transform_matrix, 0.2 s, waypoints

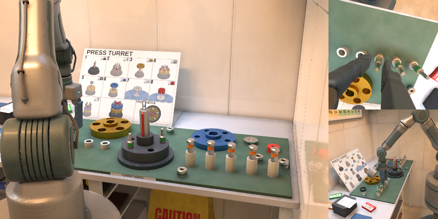R 418 346 80, 1 0 -100, -18 98 0, 31. Base. Camera -405 -563 556, 80 50 -34, 53 -85 -1
matrix: -0.983 -0.184 0.007 0.418 -0.184 0.983 0.004 0.346 -0.007 0.003 -1.000 0.080; gripper: 0.031
base: 0.000 0.000 0.000

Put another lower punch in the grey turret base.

matrix: -0.983 -0.184 0.008 0.418 -0.184 0.983 0.005 0.346 -0.009 0.003 -1.000 0.062
